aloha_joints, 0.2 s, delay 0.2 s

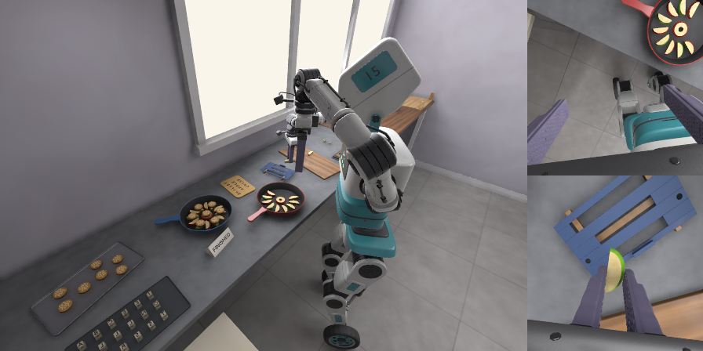R joints 62 79 -61 114 -94 94 12, 384 -398 948, 1 0 -100, 35 -94 1, 22. L joints 154 35 -108 94 143 -107 60, 325 164 1294, 0 0 -100, 0 -100 0, 128. Torso joints 390. Base. Camera 328 895 1718, 14 -81 -57, -99 -17 0
[2.686, 0.603, -1.883, 1.649, 2.497, -1.866, 1.041, 1.00, 1.089, 1.386, -1.061, 1.985, -1.643, 1.632, 0.212, 0.17, 0.390, 0.000, 0.000, 0.000]

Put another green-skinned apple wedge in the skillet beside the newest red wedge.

[2.686, 0.604, -1.883, 1.651, 2.496, -1.865, 1.041, 1.00, 1.178, 1.122, -1.143, 2.148, -1.667, 1.712, 0.243, 0.15, 0.390, 0.000, 0.000, 0.000]
